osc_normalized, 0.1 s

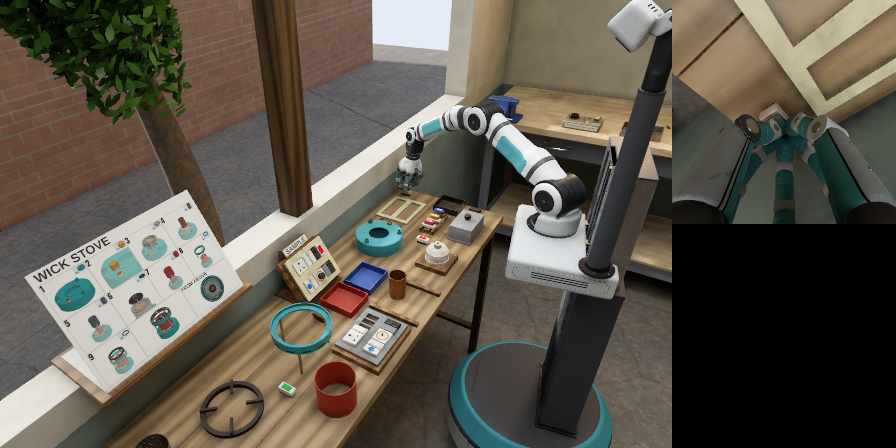R 641 -425 41, 14 0 -99, 97 -20 14, 7, tips 0 -10 146, 12 -3 147, 7 10 148, -7 11 147, -10 -2 146. Base. Camera 156 1370 1056, 36 -76 -54, -92 -39 -5

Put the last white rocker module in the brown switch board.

[-0.049, 0.014, -0.001, 0.000, 0.000, 0.000, 0.94, 0.000, -0.001, 0.006, 0.000, 0.000, 0.000, 0.000, 0.000, 0.000, 0.000, 0.000, 0.000, 0.000, 0.000, 0.000, 0.000, 0.000, 0.000]
